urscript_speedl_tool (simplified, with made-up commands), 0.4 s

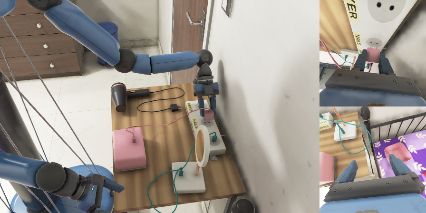R -128 810 419, 74 67 1, 5 -5 -100, 94. L 198 822 823, 9 76 -64, 99 0 14, 37. Base. Camera 907, 0 69 72, 100 0 0

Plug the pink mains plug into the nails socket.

right: speedl(in_tool([0.000, 0.000, 0.000, 0.00, 0.00, 0.00]), a=5)
right: rq_move(0)
left: speedl(in_tool([0.037, 0.000, 0.044, 0.00, 0.00, 0.00]), a=5)
left: rq_move(255)
set_base([0.000, 0.000, 0.000])
